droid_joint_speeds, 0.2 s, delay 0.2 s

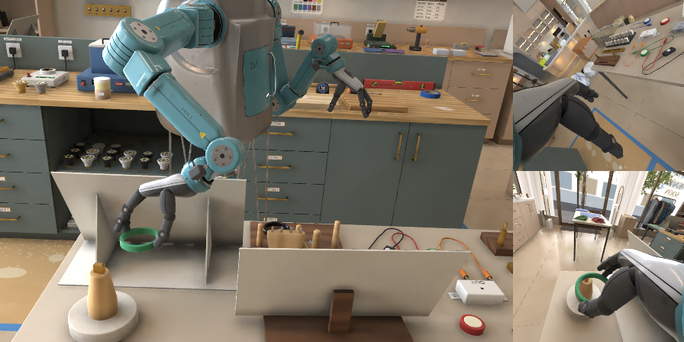R joints 92 88 -127 88 70 -98 -160, 167 -676 211, -10 -51 -86, -99 8 7, 73, tips 19 7 124, 21 99 126, 3 90 125. L joints 10 6 -15 141 -2 -112 15, 370 176 278, 0 0 -100, -100 0 0, 96, tips 15 12 123, 21 -106 124, 4 -106 125. Torso joints 449. Base. Camera 645 -1321 686, -33 86 -39, 92 38 5

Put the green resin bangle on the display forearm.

[-0.23, 0.08, -0.16, -0.16, 0.01, 0.45, -0.07, 0.39, 0.000, 0.000, 0.000, 0.000, 0.000, 0.000, 0.000, 0.000, 0.000, 0.00, 0.00, 0.00, 0.00, 0.00, 0.00, 0.00, 0.00, 0.000, 0.000, 0.000, 0.000, 0.000, 0.000, 0.000, 0.000, 0.000, 0.000, 0.000, 0.000, 0.00]
